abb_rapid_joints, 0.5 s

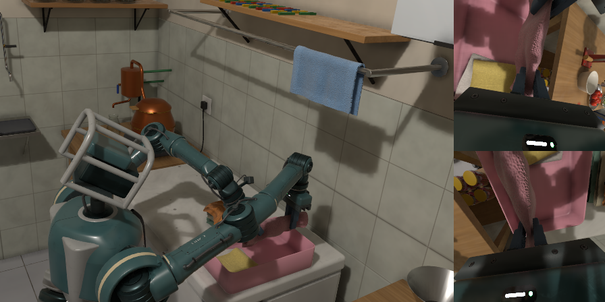R joints 110 1 -99 25 -73 106 -154, 611 -118 148, -2 0 -100, 4 100 0, 16. L joints 125 7 -103 92 -84 57 94, 482 -114 153, 49 -35 -80, -2 -92 39, 16. Torso joints 247. Base. Camera -292 -1076 927, 51 77 -39, 85 -53 8
T_ROB_R: MoveAbsJ [110.0,1.2,-99.4,24.6,-73.3,105.6,-154.1], vmax, fine, tool0;
T_ROB_R: g_MoveTo 15.8;
T_ROB_L: MoveAbsJ [125.5,7.1,-103.0,92.1,-83.7,57.0,94.1], vmax, fine, tool0;
T_ROB_L: g_MoveTo 15.9;
Set_torso [247.2];
Set_base [0.0,0.0,0.0];

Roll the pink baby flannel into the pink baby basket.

T_ROB_R: MoveAbsJ [110.0,5.0,-99.5,32.1,-73.4,104.2,-150.9], vmax, fine, tool0;
T_ROB_R: g_MoveTo 14.3;
T_ROB_L: MoveAbsJ [125.4,6.2,-103.5,92.9,-85.2,55.9,97.0], vmax, fine, tool0;
T_ROB_L: g_MoveTo 14.5;
Set_base [0.0,-0.1,0.0];
